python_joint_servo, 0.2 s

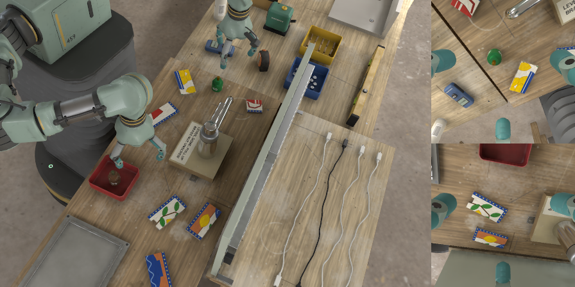R joints 111 40 -94 91 -116 123 110, 516 -227 251, 0 0 -100, 17 99 0, 100, tips 0 -58 147, 50 29 147, -51 29 147. L joints 122 34 -111 89 -98 108 -66, 523 204 263, 0 0 -100, 16 -99 0, 100, tips 0 58 147, 50 -29 147, -50 -29 147. Torso joints 308. Base. Camera 922 -616 1201, -23 47 -85, 82 56 9
right.servo_j([1.935, 0.690, -1.635, 1.591, -2.030, 2.149, 1.913])
right.gripper.move(0.100)
right.move_thumb(0.000, -0.058, 0.147)
right.move_index(0.050, 0.029, 0.147)
right.move_middle(-0.051, 0.029, 0.147)
left.servo_j([2.133, 0.596, -1.939, 1.548, -1.717, 1.879, -1.150])
left.gripper.move(0.100)
left.move_thumb(0.000, 0.058, 0.147)
left.move_index(0.050, -0.029, 0.147)
left.move_middle(-0.050, -0.029, 0.147)
torso.move(0.308)
base.move(0.000, 0.000, 0.000)

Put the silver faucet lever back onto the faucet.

finish()
